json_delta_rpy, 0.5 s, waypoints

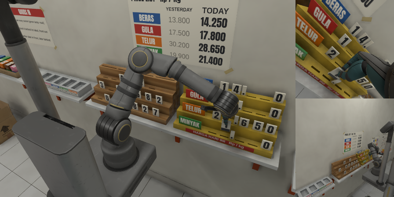R 366 -335 975, 7 0 -100, 99 -7 7, 0, tips 12 29 105, 14 43 105, 6 36 60. Base. Camera -345 -439 1585, 68 46 -57, 51 -86 -9

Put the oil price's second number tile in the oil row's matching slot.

{"arm": {"position": {"x": 3.4, "y": 1.4, "z": -18.9}, "rotation": {"roll": -0.1, "pitch": -0.1, "yaw": -0.1}, "thumb": {"thumb_x": 0.3, "thumb_y": 4.0, "thumb_z": -0.2}, "index": {"index_x": 0.1, "index_y": -0.4, "index_z": 0.2}, "middle": {"middle_x": 0.0, "middle_y": 0.0, "middle_z": -0.1}}, "base": {"forward": 0.1, "left": 0.0, "turn_left": 0.0}}
